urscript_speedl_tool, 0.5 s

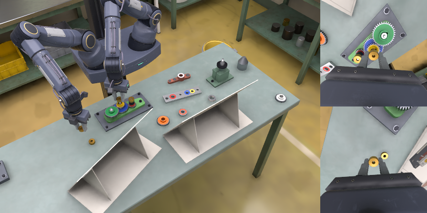R -404 1156 886, 0 100 0, 96 0 -29, 29. L -238 1140 1055, -1 100 0, -97 -1 25, 29. Base. Camera 2091, -2 75 66, 100 3 0

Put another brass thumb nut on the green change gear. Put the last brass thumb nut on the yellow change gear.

speedl(in_tool([0.000, 0.000, 0.000, 0.00, 0.00, 0.00]), a=5) # right
rq_move(255) # right
speedl(in_tool([-0.002, -0.004, 0.014, 0.00, 0.00, 0.00]), a=5) # left
rq_move(255) # left
set_base([0.000, 0.000, 0.000])
